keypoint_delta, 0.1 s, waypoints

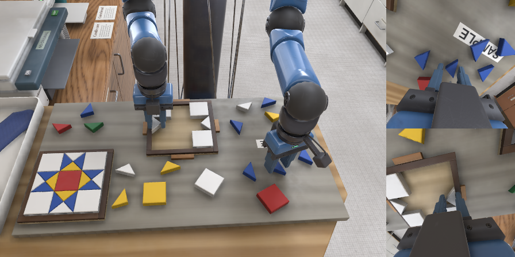R -89 619 527, 0 100 0, -100 0 -5, 25. L 223 625 399, 0 100 0, 93 0 36, 36. Base. Camera 669, 2 77 63, 100 -2 0

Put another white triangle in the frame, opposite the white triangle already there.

R499505500496501500505501500 L500504500500501500500501500 B500500500
